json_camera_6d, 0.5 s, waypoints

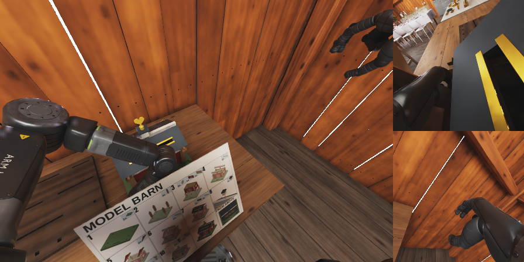R 341 -163 343, -12 23 97, -20 -96 20, 51, tips 15 14 124, 24 80 125, 6 80 125, -10 40 66, -22 39 60. L -211 249 580, -19 55 81, 61 -58 54, 19, tips 16 -33 126, 23 -69 125, 3 -66 124, -10 -40 66, -22 -39 60. Base. Head -4 46. Camera 1432, 0 -68 -73
{"right": {"position": [0.341, -0.163, 0.343], "rotation": [-0.972, 0.170, -0.164, -0.202, -0.958, 0.203], "gripper": 0.051, "thumb": [0.015, 0.014, 0.124], "index": [0.024, 0.080, 0.125], "middle": [0.006, 0.080, 0.125], "ring": [-0.010, 0.040, 0.066], "little": [-0.022, 0.039, 0.060]}, "left": {"position": [-0.211, 0.249, 0.580], "rotation": [-0.768, -0.598, 0.227, 0.611, -0.581, 0.538], "gripper": 0.019, "thumb": [0.016, -0.033, 0.126], "index": [0.023, -0.069, 0.125], "middle": [0.003, -0.066, 0.124], "ring": [-0.010, -0.040, 0.066], "little": [-0.022, -0.039, 0.060]}, "base": [0.000, 0.000, 0.000], "head": [-0.066, 0.808]}

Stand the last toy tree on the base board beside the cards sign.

{"right": {"position": [0.340, -0.162, 0.343], "rotation": [-0.972, 0.171, -0.164, -0.202, -0.958, 0.203], "gripper": 0.051, "thumb": [0.015, 0.013, 0.125], "index": [0.024, 0.080, 0.125], "middle": [0.006, 0.080, 0.125], "ring": [-0.010, 0.040, 0.066], "little": [-0.021, 0.040, 0.059]}, "left": {"position": [-0.211, 0.240, 0.569], "rotation": [-0.768, -0.599, 0.227, 0.611, -0.581, 0.538], "gripper": 0.052, "thumb": [0.015, -0.015, 0.125], "index": [0.024, -0.084, 0.125], "middle": [0.005, -0.083, 0.125], "ring": [-0.010, -0.040, 0.066], "little": [-0.021, -0.040, 0.059]}, "base": [0.000, 0.000, -0.001], "head": [-0.074, 0.807]}
